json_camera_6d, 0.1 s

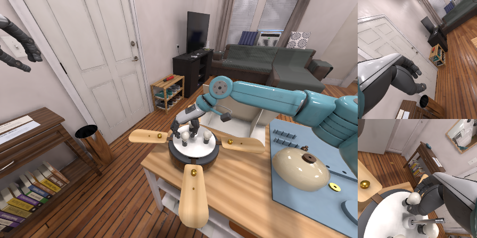R 26 63 478, -1 78 63, -100 -1 -1, 40, tips 15 19 125, 21 74 125, 4 74 125. L -388 -149 308, -1 51 86, 5 86 -51, 26, tips 15 -26 124, 21 -68 125, 5 -68 125. Base. Head 0 39. Camera 544, 0 -78 -63
{"right": {"position": [0.026, 0.063, 0.478], "rotation": [0.001, 0.631, -0.776, -1.000, -0.005, -0.006], "gripper": 0.040, "thumb": [0.015, 0.019, 0.125], "index": [0.021, 0.074, 0.125], "middle": [0.004, 0.074, 0.125]}, "left": {"position": [-0.388, -0.149, 0.308], "rotation": [0.999, -0.036, 0.035, 0.049, 0.857, -0.513], "gripper": 0.026, "thumb": [0.015, -0.026, 0.124], "index": [0.021, -0.068, 0.125], "middle": [0.005, -0.068, 0.125]}, "base": [0.000, 0.000, 0.000], "head": [0.000, 0.681]}

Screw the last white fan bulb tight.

{"right": {"position": [0.026, 0.063, 0.478], "rotation": [-0.002, 0.629, -0.777, -1.000, -0.007, -0.003], "gripper": 0.040, "thumb": [0.015, 0.021, 0.125], "index": [0.021, 0.074, 0.125], "middle": [0.004, 0.073, 0.125]}, "left": {"position": [-0.388, -0.149, 0.309], "rotation": [0.999, -0.036, 0.035, 0.049, 0.857, -0.513], "gripper": 0.026, "thumb": [0.015, -0.026, 0.124], "index": [0.021, -0.068, 0.125], "middle": [0.005, -0.067, 0.125]}, "base": [0.000, 0.000, 0.000], "head": [-0.001, 0.682]}
